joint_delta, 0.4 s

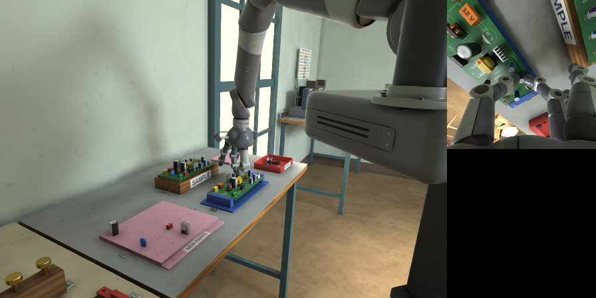R joints -24 65 -20 85 25 37 -29, 674 115 47, 7 1 -100, 99 12 7, 6, tips 0 -15 175, 30 99 175, 0 14 177, -30 105 172. Torso joints 916. Base. Camera -321 455 419, 93 -26 -26, -27 -96 1

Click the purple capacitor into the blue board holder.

R503514503489502497502494t500522489i500500500m500465480r500503498 B500500500
